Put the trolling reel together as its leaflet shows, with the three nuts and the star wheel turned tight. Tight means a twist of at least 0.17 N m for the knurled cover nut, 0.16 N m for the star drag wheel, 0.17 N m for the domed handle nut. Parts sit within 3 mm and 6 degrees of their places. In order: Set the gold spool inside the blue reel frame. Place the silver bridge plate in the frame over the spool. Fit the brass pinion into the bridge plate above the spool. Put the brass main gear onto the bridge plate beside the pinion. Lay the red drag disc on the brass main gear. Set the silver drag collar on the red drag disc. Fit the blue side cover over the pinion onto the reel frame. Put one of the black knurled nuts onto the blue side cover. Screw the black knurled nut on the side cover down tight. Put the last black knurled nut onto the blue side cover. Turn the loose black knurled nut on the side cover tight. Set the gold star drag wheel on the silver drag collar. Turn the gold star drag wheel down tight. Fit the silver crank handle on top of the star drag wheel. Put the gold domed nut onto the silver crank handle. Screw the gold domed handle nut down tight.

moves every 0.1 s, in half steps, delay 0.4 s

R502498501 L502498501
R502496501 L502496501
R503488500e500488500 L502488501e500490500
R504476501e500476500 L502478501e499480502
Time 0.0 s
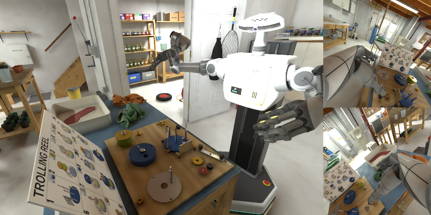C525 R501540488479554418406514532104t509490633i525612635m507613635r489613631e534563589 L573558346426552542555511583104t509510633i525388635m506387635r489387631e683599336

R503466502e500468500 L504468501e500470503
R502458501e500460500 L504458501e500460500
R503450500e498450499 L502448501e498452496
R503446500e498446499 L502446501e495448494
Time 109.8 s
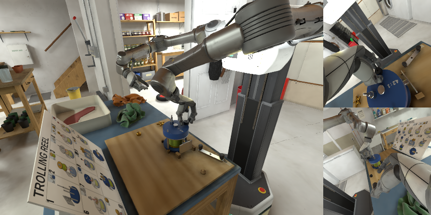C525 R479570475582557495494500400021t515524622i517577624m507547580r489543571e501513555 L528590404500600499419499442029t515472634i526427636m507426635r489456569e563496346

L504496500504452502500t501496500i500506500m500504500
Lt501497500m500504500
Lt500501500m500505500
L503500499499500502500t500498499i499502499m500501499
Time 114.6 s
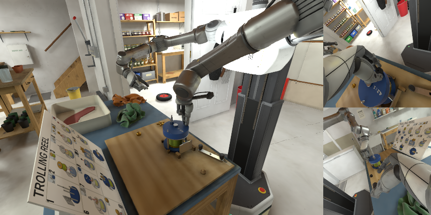C525 R479570475582557495494500400021t515524622i517577624m507547580r489543571e501513555 L528589404501600500499500400019t516467635i526432636m507432635r489457571e577486333

L502500501500584500500t501489497r500500497e456548534
L502498501500592500500t500490497r500500497
L502498501498594499500t500489497m500505499r500500497e440522560
L502498501498594499500t500489497r500499497
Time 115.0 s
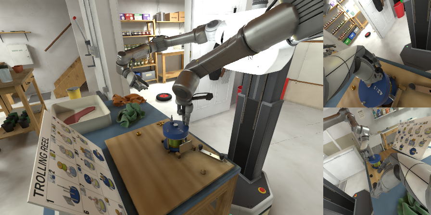C525 R479570475582557495494500400021t515524622i517577624m507547580r489543571e501513554 L528590403500600500488500401017t516466634i526432635m506432635r489457569e576489333

L502498501498594499500t500489497r500499497e447508563
L503500499497594501500t500489497r500499497
L503500499497594501500t500489497e458498559
L503498499497594501500t500489497r500499498
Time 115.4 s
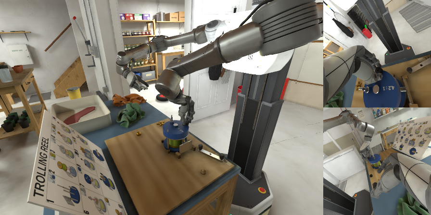C525 R479570475582557495494500400021t515524622i517577624m507547580r489543571e501513555 L527590404500600501429500430017t516466634i526432635m507432635r489457565e567496342

L503498499497594501500t500489497e471492546
L503498499499594502500t500489497r499498499
L503500499499592502500t500489497e482486531
L503498499497590501500t500492498i499504499m500503499r500499500
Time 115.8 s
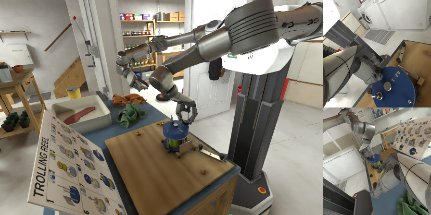C525 R479570475582557495494500400021t515524622i517577624m507547580r489543571e501513555 L527590404500600501400500493017t516466634i526433635m507433635r489455561e557497355

L503498499498576499500t500497500i500501500m500501500r501501500
L503498499500552500500t500501500i500499500m500499500
L503500499499514502500
L501500498499478502500i500499500m500499500
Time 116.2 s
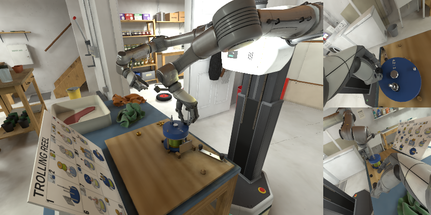C525 R479570475582557495494500400021t515524622i517577624m507547580r489543571e501513555 L527590404500600501420499560017t516466634i526433635m507433635r489453560e553495362

L501500498500440500500t500500499i500499500m500499500
L503498499500414500500t500503500i500497500m500497500e505516489
L503498499502404501500t499504500i500496500m500496500
L503498499502402501500t500503500m500496499e516514472
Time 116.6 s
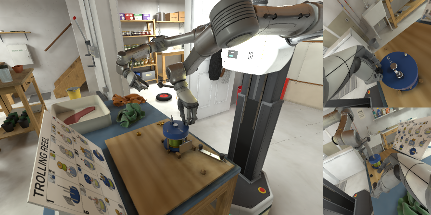C525 R479570475582557495494500400021t515524622i517577624m507547580r489543571e500513554 L527590404500600500449500586020t515468634i526432636m507432635r490454560e552493364

L505500498500400500500i500498500m500498500r500501502
L505498498500400500500r500501506e528512456
L504498497503400499500r500502508
L503498499503400499500e540504446
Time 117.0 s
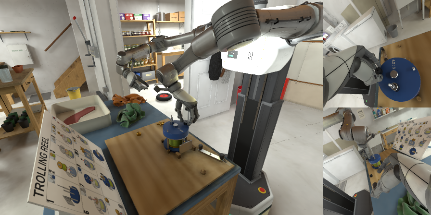C525 R479570475582557495494500400021t515524622i517577624m507547580r489543571e500513554 L527590404500600500411500545025t515470634i526429636m507428635r490454560e553496361

L504498497502400501500r500501505
L504498497502402501500e552490439
L504498500502402501500r500500502
L504498500502402501500i500502500m500502500r500500501e555480447
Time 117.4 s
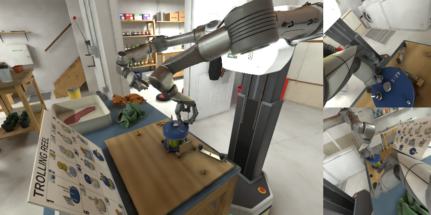C525 R479570475582557495494500400021t515524622i517577624m507547580r489543571e501513555 L527590404500600499404500472028t515471634i526427636m507426635r490456565e559498351

L505498498502408501500t501497501i500506500m500505500
L504498500504420502500m500505500e536460473
L504498500504452502500t501496500i500506500m500505500
Lt501495500i500501500m500505500
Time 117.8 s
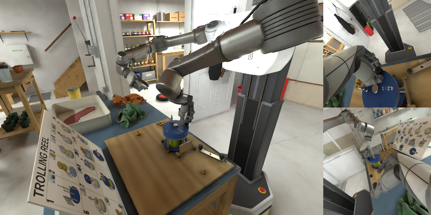C525 R479570475582557495494500400021t515524622i517577624m507547580r489543571e501513555 L527590404500600499448499415029t515471634i526427636m507426635r490457570e570495339

Lt500497499i499502499m500501499
Lt500493498i499505498m500503498r500499498
L504498500500504500500t500493498r500500497
L504498500500532500500t500493498r500500497
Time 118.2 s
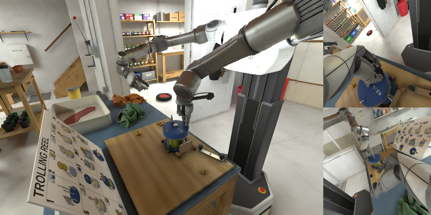C525 R479570475582557495494500400021t515524622i517577624m507547580r489543571e501513555 L528590404500600500501500400021t515469635i526432636m507431636r490457571e577487333

L502500501500564500500t500493499i499506499m500504499r500500497e476550517
L503500499500584500500t500492498r500500497
L502498501500592500500t500491497i499507498r500500497e444534551
L502498501500596500500t500490497m499505498r500500497
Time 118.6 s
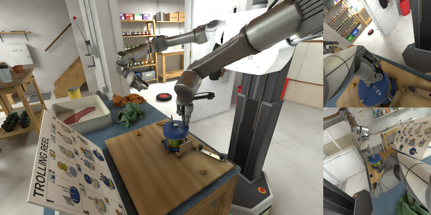C525 R479570475582557495494500400021t515524622i517577624m507547580r489543571e501513554 L528590403500600500500500400018t516466634i526432636m507432635r490456569e578487333

L502498501498596499500t500490497r500499497e439516566
L503498499497596501500t500489497m500504498r500499497
L503498499497598501500t500489497e451508563
L503498499497598501500t500489497r499499498e457500561
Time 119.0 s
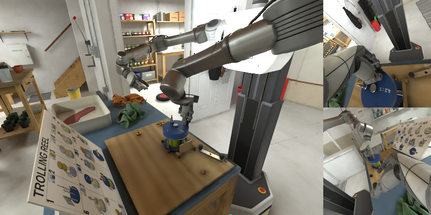C525 R479570475582557495494500400021t515524622i517577624m507547580r489543571e501513554 L527590404500600501445500416018t516466634i526433636m507432635r490457565e570496339

L503500499497596501500t500490497
L502498501497596501500t500490497r499498499e466492550
L503498499497596501500t500490497
Re498506495 L503498499499596502500t500490497e482486533
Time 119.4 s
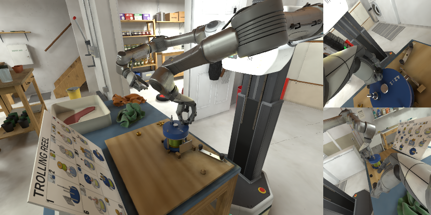C525 R479570475582557495494500400021t515524622i517577624m507547580r489543571e501513555 L527590404500600501403500475017t516466634i526433635m507433635r490456562e560498351

L503498499500594500500t500492498i499505499m500503499
L504498500498578499500t500497500i500502500m500501500
L503498499499552502500t500501500i500499500m500499500
L503498499499516502500
